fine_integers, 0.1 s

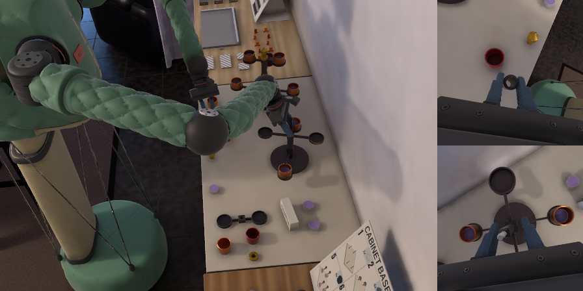R 872 -116 170, 42 -13 -90, -29 -96 0, 41. L 578 86 95, 15 -57 -81, -97 -26 0, 23. Base. Camera 634 -1354 1397, -2 70 -72, 100 -6 -8
87230,-11647,17000,29625,-4386,6875,4069,57827,8577,9465,21250,-16263,6904,2343,0,0,0

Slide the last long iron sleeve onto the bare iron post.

87269,-11763,21056,29615,-4394,6857,4069,60838,6391,12901,21228,-16271,6889,108,-1,-1,-2
